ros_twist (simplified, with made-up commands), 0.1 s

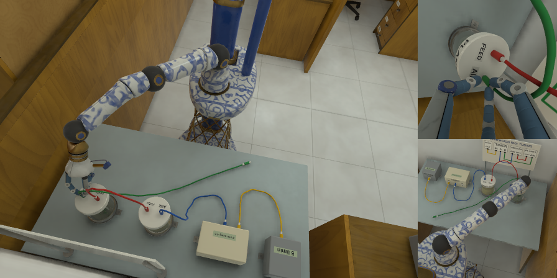R 723 -380 185, 51 0 -86, 85 -14 51, 14, tips 0 -21 146, 11 7 147, -8 9 146. Base. Camera 951 82 1102, -52 -4 -85, -19 98 7

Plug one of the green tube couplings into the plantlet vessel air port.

twist: {linear: {x: -0.004, y: 0.000, z: -0.036}, angular: {x: 0.00, y: 0.00, z: 0.00}}
gripper: {position: 0.000}
thumb: {thumb_x: 0.000, thumb_y: 0.000, thumb_z: 0.000}
index: {index_x: 0.000, index_y: 0.000, index_z: 0.000}
middle: {middle_x: 0.000, middle_y: 0.000, middle_z: 0.000}
cmd_vel: {linear: {x: 0.000, y: 0.000}, angular: {z: 0.00}}
